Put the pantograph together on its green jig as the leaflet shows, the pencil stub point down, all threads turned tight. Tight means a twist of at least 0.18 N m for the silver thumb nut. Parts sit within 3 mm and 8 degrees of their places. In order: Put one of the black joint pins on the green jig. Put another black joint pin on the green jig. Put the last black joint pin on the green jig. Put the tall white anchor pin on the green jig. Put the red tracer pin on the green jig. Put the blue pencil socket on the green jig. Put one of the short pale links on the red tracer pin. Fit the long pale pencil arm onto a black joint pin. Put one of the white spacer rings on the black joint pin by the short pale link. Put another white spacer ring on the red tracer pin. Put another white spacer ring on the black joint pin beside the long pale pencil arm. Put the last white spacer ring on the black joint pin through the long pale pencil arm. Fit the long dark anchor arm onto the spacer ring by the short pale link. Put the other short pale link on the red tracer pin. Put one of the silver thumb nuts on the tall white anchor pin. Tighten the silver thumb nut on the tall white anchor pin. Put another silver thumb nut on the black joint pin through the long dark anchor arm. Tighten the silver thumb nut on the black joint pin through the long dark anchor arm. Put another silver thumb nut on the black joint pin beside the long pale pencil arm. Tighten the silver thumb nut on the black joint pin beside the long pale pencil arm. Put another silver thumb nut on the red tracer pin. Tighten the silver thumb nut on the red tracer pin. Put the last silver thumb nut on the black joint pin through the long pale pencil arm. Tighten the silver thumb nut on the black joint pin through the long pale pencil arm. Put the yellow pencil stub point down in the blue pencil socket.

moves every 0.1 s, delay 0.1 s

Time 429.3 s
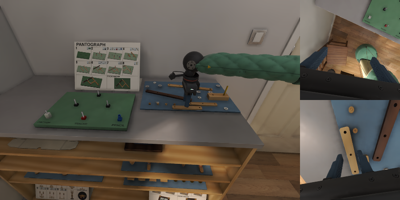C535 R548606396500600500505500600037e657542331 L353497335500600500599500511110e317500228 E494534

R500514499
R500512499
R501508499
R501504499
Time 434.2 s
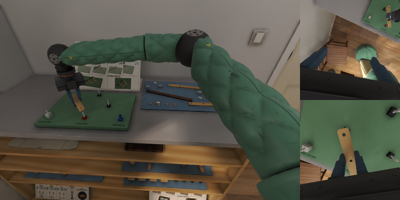C535 R414597388500600500580500560023e539529367 L355497335500600500599500511110e319499228 E494534

R501499499
R501500499
R501501499
R502502499
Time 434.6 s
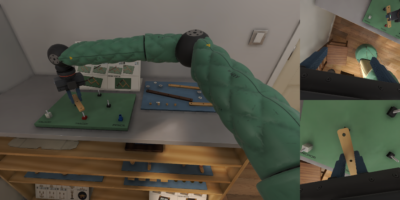C535 R414597388500600500580500561023e539529367 L355497335500600500599500511110e319499228 E494534

R502503499
R502504499
R501504499
R501504499
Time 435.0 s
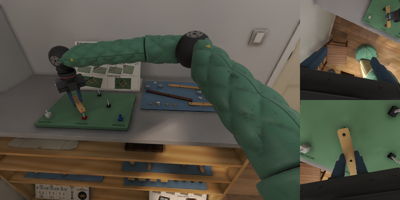C535 R414599388500600500580500561023e539530367 L355497335500600500599500511110e319499228 E494534

R501504499
R501504499
R501504499
R501505499
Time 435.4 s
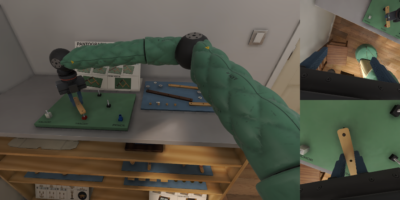C535 R414602388500600500580500561023e539532368 L355497335500600500599500511110e319499228 E494534

R501505499
R501504499
R501504499
R501504499
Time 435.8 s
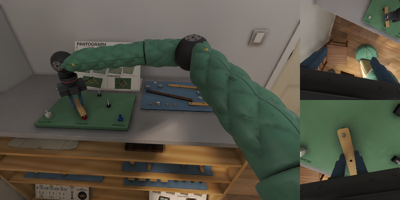C535 R414604388500600500580500561023e539533368 L355497335500600500599500511110e319499228 E494534

R502504499
R502504499
R501504499
R501503499
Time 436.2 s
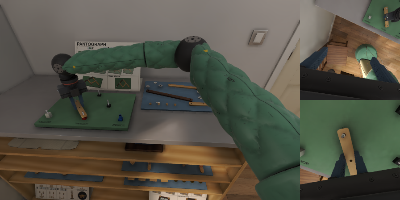C535 R414606388500600500580500561023e539534368 L355497334500600500599500511110e319499228 E494534

R501501499
R501500499
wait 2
R501499499500500500514
hold
